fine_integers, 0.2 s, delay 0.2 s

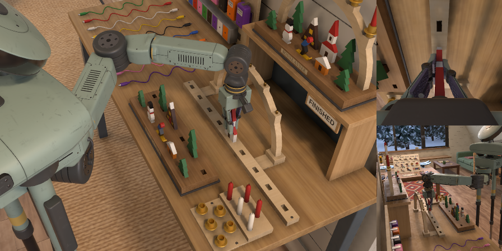R 730 -123 72, 0 -1 -100, 93 -37 0, 11. Base. Camera -88 -684 1004, 53 49 -69, 68 -73 1
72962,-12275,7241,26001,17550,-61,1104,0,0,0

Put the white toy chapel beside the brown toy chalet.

72923,-12182,9829,26006,17555,-72,0,-9,-1,0
